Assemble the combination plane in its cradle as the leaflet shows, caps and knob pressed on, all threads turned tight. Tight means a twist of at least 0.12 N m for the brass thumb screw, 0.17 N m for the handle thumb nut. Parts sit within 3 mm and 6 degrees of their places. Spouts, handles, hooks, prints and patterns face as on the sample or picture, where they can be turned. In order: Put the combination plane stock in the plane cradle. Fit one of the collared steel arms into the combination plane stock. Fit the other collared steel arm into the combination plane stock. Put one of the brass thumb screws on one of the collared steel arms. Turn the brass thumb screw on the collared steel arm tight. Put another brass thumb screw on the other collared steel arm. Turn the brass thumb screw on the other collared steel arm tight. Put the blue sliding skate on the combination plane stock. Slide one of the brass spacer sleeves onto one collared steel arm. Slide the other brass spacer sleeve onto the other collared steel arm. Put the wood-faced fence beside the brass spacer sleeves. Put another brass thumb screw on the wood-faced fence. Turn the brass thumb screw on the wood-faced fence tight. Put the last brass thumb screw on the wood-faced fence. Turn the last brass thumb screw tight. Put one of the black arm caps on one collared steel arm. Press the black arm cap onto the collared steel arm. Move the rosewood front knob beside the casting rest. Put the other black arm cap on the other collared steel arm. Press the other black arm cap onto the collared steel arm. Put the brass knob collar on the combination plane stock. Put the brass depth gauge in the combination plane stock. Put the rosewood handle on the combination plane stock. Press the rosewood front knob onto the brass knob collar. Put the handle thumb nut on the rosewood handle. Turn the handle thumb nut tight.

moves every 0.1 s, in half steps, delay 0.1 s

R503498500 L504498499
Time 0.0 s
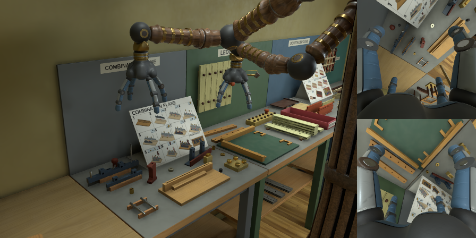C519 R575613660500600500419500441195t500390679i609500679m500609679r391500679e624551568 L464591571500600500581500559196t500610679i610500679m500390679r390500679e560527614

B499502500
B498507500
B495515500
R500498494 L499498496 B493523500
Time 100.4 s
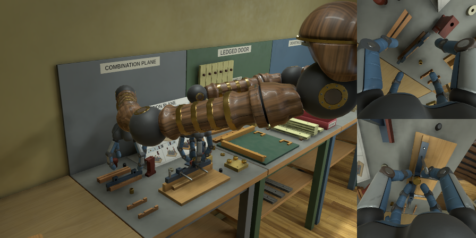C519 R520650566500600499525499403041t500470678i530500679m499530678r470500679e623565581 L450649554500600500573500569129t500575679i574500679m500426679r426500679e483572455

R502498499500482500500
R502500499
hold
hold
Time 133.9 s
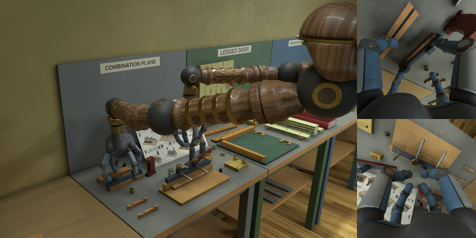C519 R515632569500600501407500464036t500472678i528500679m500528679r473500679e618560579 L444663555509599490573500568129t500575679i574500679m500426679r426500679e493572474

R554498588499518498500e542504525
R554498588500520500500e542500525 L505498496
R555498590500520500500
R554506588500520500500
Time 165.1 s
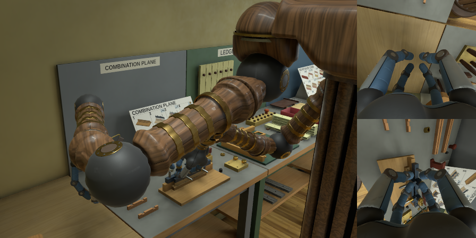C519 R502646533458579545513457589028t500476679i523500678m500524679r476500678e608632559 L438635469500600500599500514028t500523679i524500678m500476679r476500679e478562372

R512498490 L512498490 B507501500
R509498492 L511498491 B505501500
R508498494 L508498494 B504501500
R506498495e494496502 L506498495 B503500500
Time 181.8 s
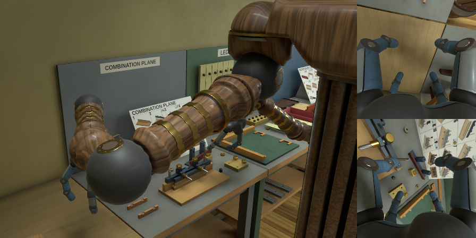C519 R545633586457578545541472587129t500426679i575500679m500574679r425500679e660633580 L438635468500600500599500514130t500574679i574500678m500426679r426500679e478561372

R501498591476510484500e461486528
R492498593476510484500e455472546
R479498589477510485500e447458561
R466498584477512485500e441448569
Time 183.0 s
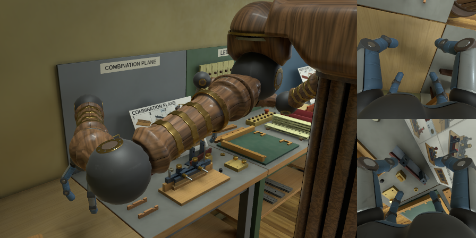C519 R526649620498600502556499583129t500426679i575500679m500574679r425500679e630601613 L438635469500600500599500514130t500574679i574500678m500426679r426500679e478561372

R499516496
hold
R504500499500500500500
hold
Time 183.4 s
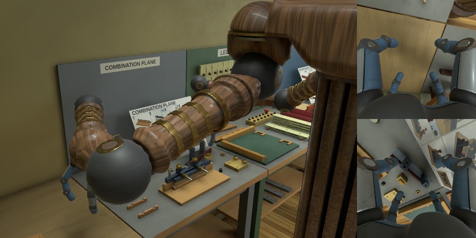C519 R525652619500600500557500582129t500426679i575500679m500574679r425500679e628599614 L438635469500600500599500514130t500574679i574500678m500426679r426500679e478561372

hold
hold
R503510497
R505524496498502501500
R504530499
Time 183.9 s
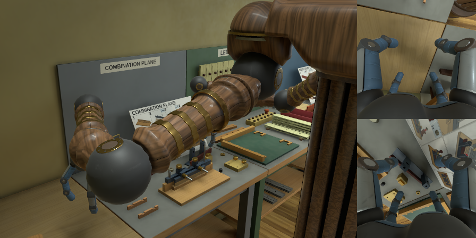C519 R525654619500600500557500582129t500426679i575500679m500574679r425500679e628600613 L438635468500600500599500514130t500574679i574500678m500426679r426500679e478561372

R503528500
R503516500
hold
hold
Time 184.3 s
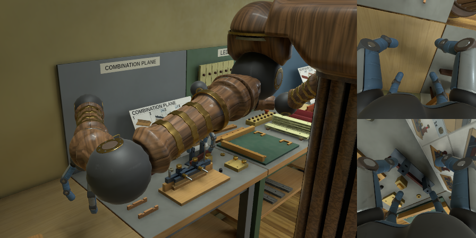C519 R526659619500600499558501581129t500426679i575500679m500574679r425500679e629602612 L438635469500600500599500514130t500574679i574500678m500426679r426500679e478561372

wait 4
R502500499t500506500i494500500m500495500r506500500
Rt500511500i489500500m500489500r511500500
R503500500t500512500i488500500m500488500r512500500
Rt500512500i488500500m500488500r512500500
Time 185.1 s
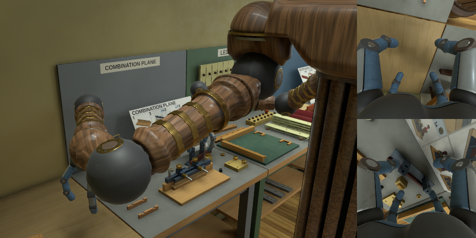C519 R525659619500600499558501581115t500433679i568500679m500568679r432500679e629603611 L438635469500600500599500514130t500574679i574500678m500426679r426500679e478561372

Rt500499500i488500500m500501499r512500500
Rt500507499i492500499m500490499r508500499
Rt500522495i473500492m500467492r526500492
R503496500t500537488i458500481m500448481r542500481
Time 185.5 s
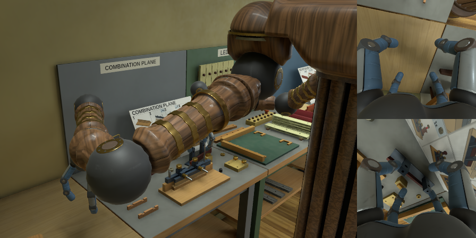C519 R525659619500600499558501581112t500435679i555500678m500567679r445500678e629603611 L438635468500600500599500514130t500574679i574500678m500426679r426500679e478561372

R502482499t500541485i457500478m500442476r543500479
R502460499t500545484i472500486m500439474r528500486e493480514
R503426500t500545483i491500498m500438473r509500498e493450532
R504396502t500545484i502500506r498500506e496414554
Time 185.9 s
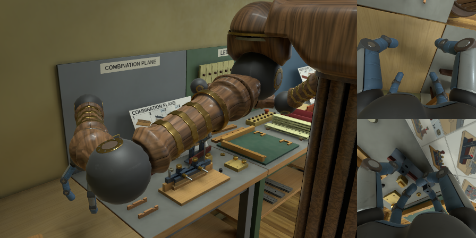C519 R525654619500600499558501581109t500437678i510500658m500566679r490500658e629601613 L438635469500600500599500514130t500574679i574500678m500426679r426500679e478561372

R503384500t500543485i506500507m500441476r494500507e495384565
R503384500500500500500t500540487i506500505m500444479r494500505e496368564
R503384500t500537489i506500503m500447482r494500503e493380548
R504384499t500535490i506500503m500450484r494500503e489406530
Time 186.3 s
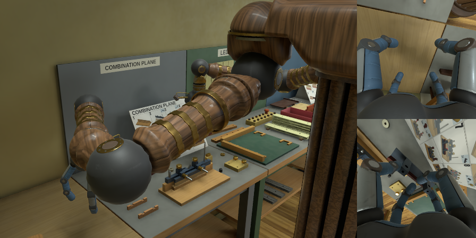C519 R525630619499600501558500582110t500437678i515500666m500566679r485500666e629579625 L438635469500600500599500514130t500574679i574500678m500426679r426500679e478561372

R503386495499494498500t500534490i506500502m500452484r494500502e489406525
R504396489499486498500t500533491m500452485e488408520
R505426478499476498500t500534490i501500500m500451484r499500500e490424513
R506460466500468500500t500536489i497500498m500447481r503500498e494442508
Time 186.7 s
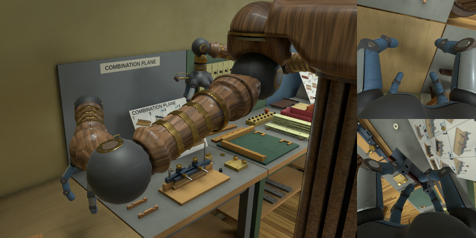C519 R526607617500600500552500586110t500437679i521500668m500567679r478500668e628558631 L438635469500600500599500514130t500574679i574500678m500426679r426500679e478561372

R506482464500464500500t500538488i494500497m500445480r506500497e495466504
R506492464497464500500e489488499
R506496464497464500500e487498498
R506496464500462500500t500537488i501500500m499446480r499500500e490500498
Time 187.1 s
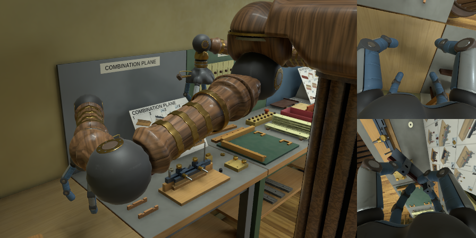C519 R526604610500600500530500596110t500437679i517500665m500567679r483500666e627550632 L438635468500600500599500514130t500574679i574500678m500426679r426500679e478561372

R506496461500462500500t500536489i503500502m499448482r497500502e487498498
R506494461500464500500t500535490i504500503m499449483r496500503e487498498
R504494462500464500500e487498498
R504496462500464500500e487498498
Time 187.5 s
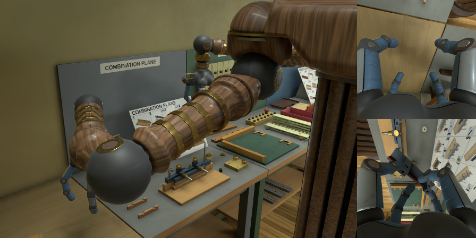C519 R527604601500600500497500600110t500437679i519500667m499567679r481500667e626549632 L438635469500600500599500514130t500574679i574500678m500426679r426500679e478561372

R506496464500462500500e487498498
R506496464499462498500t500534490i501500499m501450484r499500499e487500498
R507494462499464498500e487500498
R506496461500464500500i501500500m501451484r499500500e483500496
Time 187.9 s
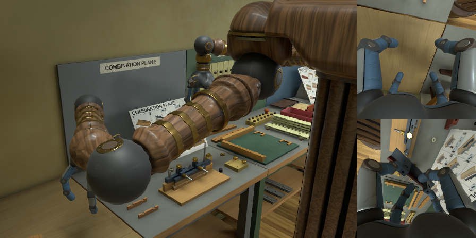C519 R527604592500600500468500595110t500437679i520500667m500567679r480500667e624549632 L438635469500600500599500514130t500574679i574500678m500426679r426500679e478561372

R504496462500462500500t500535490i499500500m500449483r501500500e485494497
R504496462500462500500t500537488i497500498m500446480r503500498
R506494464500464500500
R506494464500464500500i498500499m500447481r502500499
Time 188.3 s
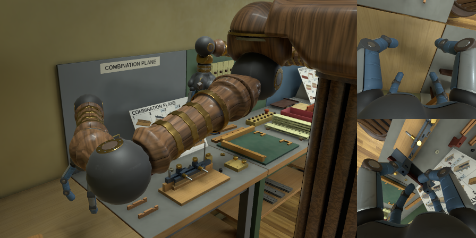C519 R528604584500600500442500582110t500437679i519500666m500567679r481500666e621549631 L438635468500600500599500514130t500574679i574500678m500426679r426500679e478561372

R506496464500464500500t500536489i500500501r500500501
R507496462500462500500
R507496462500462500500i501500501m499448482r499500501e483496496
R504494465500466500500e479494494
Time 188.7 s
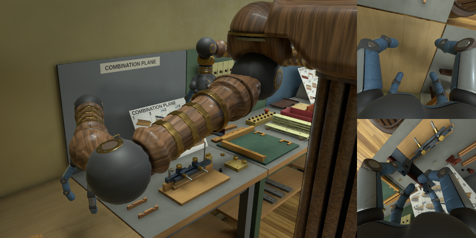C519 R528604576500600500421499562110t500437679i518500667m500567679r481500667e617549630 L438635469500600500599500514130t500574679i574500678m500426679r426500679e478561372

R505494478500480500500t500535489i501500500m499449483r499500500e486496496
Re497498500
hold
hold
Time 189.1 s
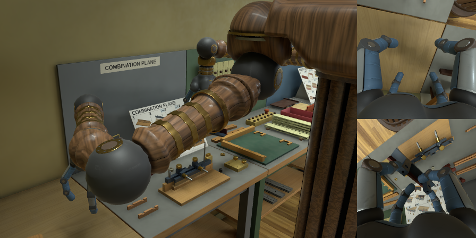C519 R529604572499600500414499551110t500437679i519500667m499567679r481500667e615548629 L438635468500600500599500514130t500574679i574500678m500426679r426500679e478561372

R504496483500484500500
R506496466500466500500
R505496459500462500500m502449482
R504494462500462500500
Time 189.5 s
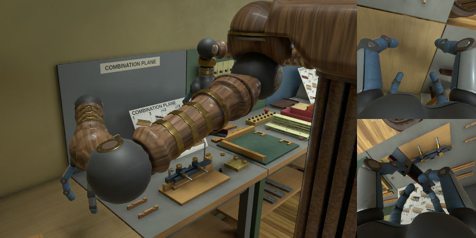C519 R529604568500600500407500536110t500437679i519500667m499567679r481500667e613548629 L438635469500600500599500514130t500574679i574500678m500426679r426500679e478561372

R506494464500462500500e479492494
R506496464500464500500e479492494
R506496464500464500500m498448482e477498491
R506494461500462500500e472496489
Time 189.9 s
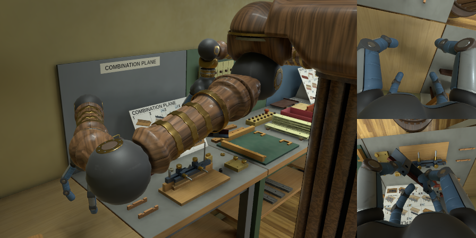C519 R529604559500600500400500508110t500437679i519500667m501567679r481500667e609548627 L438635469500600500599500514130t500574679i574500678m500426679r426500679e478561372

R506496461501462502500e475496489 Le494496502
R504496462501464502500e477498491
R506494464500464500500e474496488
R507496462500462500500e474498488
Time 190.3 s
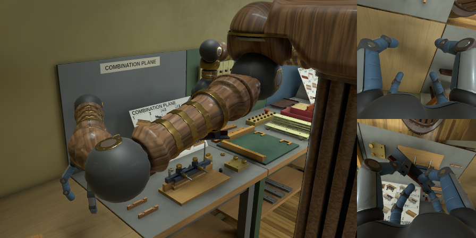C519 R530604551499600501402499479110t500437679i519500667m499567679r481500667e604547625 L438635469500600500599500514130t500574679i574500678m500426679r426500679e478560372

R506496461500462500500e474500488
R504496462500464500500t500536489m501448482e474500488
R506498464500464500500e471494485
R506504464500464500500
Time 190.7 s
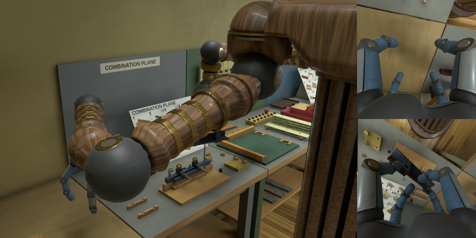C519 R531604543499600500412500452110t500437679i519500667m499567679r481500667e598547622 L438635469500600500599500514130t500574679i574500678m500426679r426500679e478560372

R506526466500466500500
R505556472500472500500
R504582483498484501500
R503598495e506554492
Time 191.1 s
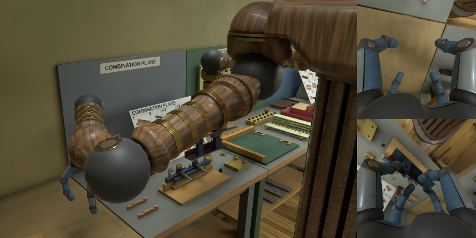C519 R531614536500600500426500433110t500437679i519500667m500567679r481500667e593550619 L438635468500600500599500514130t500574679i574500678m500426679r426500679e478560372

R504604499501500502500e508552494
R504604499e508556491
R503602497e509558489
R501598502e509548489
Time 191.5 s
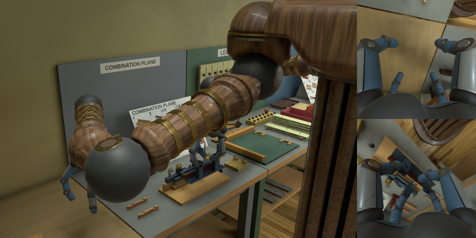C519 R531638536500600501427500432110t500437679i519500667m500567679r481500667e595563618 L438635469500600500599500514130t500574679i574500678m500426679r426500679e478560372

R496578508e509538492
R492550512e506524495
R490522513e502508499
R490504513e500500500
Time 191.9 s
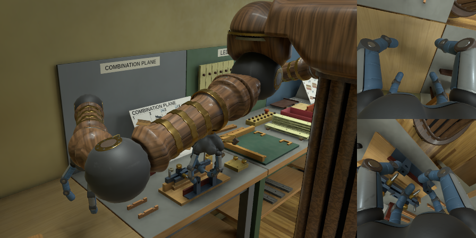C519 R529654537500600500427500432110t500437679i519500667m500567679r481500667e597572616 L438635469500600500599500514130t500574679i574500678m500426679r426500679e478560372

R493496511e498496501
R497496505
R500496503
hold
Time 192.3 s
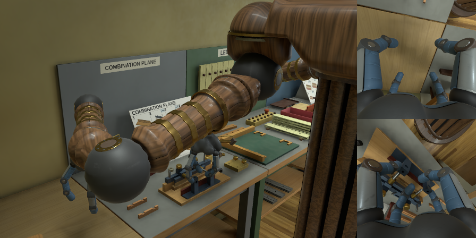C519 R528655539500600501427500432110t500437679i519500667m500567679r481500667e597572616 L438635468500600500599500514130t500574679i574500678m500426679r426500679e478560372

hold
R503496500
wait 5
R503496500 Lt500494500i494500500m500506500r506500500
R503498503 Lt500489500i488500500m500512500r511500500
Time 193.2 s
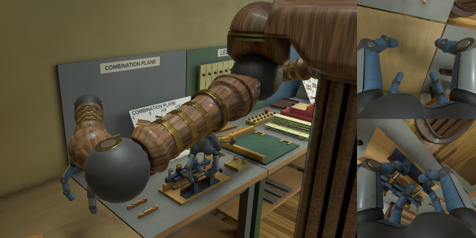C519 R527655540499600501427500432110t500437679i519500667m500567679r481500667e597572616 L438635469500600500599500514130t500574679i574500678m500426679r426500679e478560372

R502500506497500500500 Lt500488500i488500500m500512500r512500500
R501500507 Lt500488500i488500500m500512500r512500500
R498500507 Lt500488500i488500500m500512500r512500500
R495500507 Lt500488500i488500500m500512500r512500500
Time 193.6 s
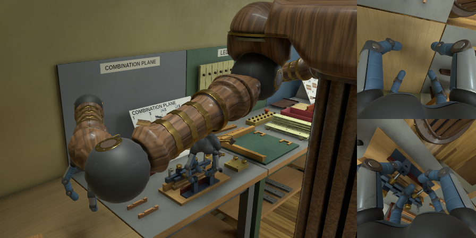C519 R527655540500600500427500432110t500438679i519500667m500567679r481500667e598572616 L438635468500600500599500514107t500563679i563500678m500436679r436500679e478560372

R495500507 Lt500488500i489500500m500512500r512500500
R495500507 Lt500488500i489500500m500512500r512500500
R497500505 Lt500488500i489500500m500512500r512500500
R498500504 Lt500488500i489500500m500512500r512500500
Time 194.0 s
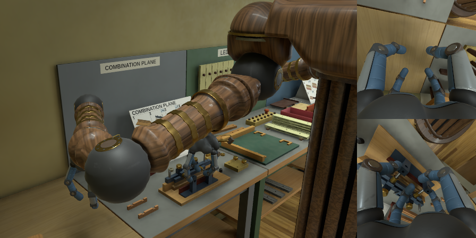C519 R526655542500600500426500432110t500438679i519500667m501567679r481500667e598572616 L438635468500600500599500514074t500546679i548500679m500452679r452500679e478560372

R500500503t500535489m498449482 Lt500488500i489500500m500512500r512500500
Lt500488500i488500500m500512500r512500500
Lt500489500i488500500m500512500r512500500
Lt500494500i488500500m500511500r511500500
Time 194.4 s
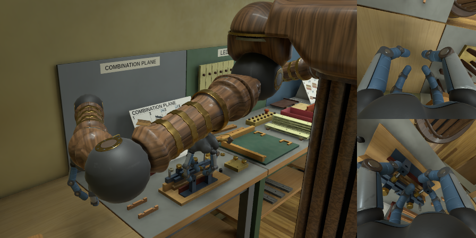C519 R525655542500600500427500432110t500438679i519500667m501567679r481500667e598572616 L438635468500600500599500514045t500530679i535500679m500466679r466500679e478560372

Lt500496500i495500500m500506500r506500500
Lt500499499m500501499r502500499
R501498502 Lt500494498i494500497m500507497r507500497
R496498508 Lt500499500i497500500m500502500r502500500
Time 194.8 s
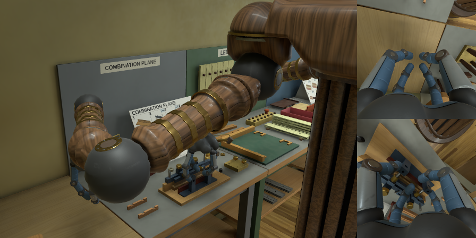C519 R525655543500600500427500432110t500438679i519500667m500567679r481500667e598572617 L438635469500600500599500514029t500523679i526500679m500476679r476500679e478560372

R492498515
R486498520
R483498520
R488498513m501448482
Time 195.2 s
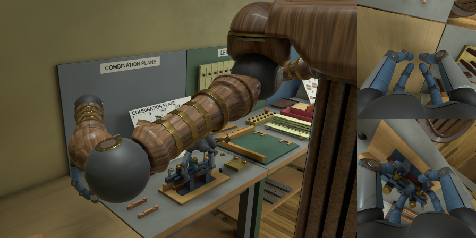C519 R523655546500600500427500432110t500438679i519500667m499567679r481500667e598571617 L438635469500600500599500514025t500522679i523500679m500478679r478500679e478560372

R494498508
hold
hold
hold
